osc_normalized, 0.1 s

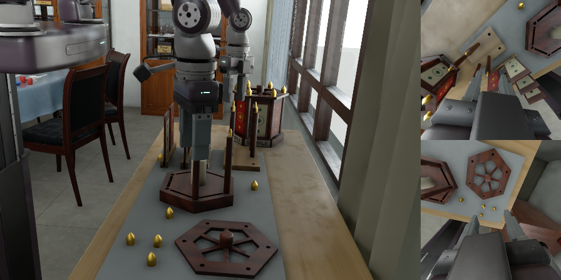R 432 -281 234, 1 0 -100, 44 -90 0, 58. L 498 220 216, -1 -1 -100, -76 -65 1, 40. Base. Camera 497 -927 471, -5 94 -32, 100 7 4

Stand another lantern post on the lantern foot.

[0.000, 0.000, 0.000, 0.000, 0.000, 0.000, -0.23, 0.000, 0.007, -0.005, 0.000, 0.000, 0.000, 0.15, 0.000, 0.000, 0.000]
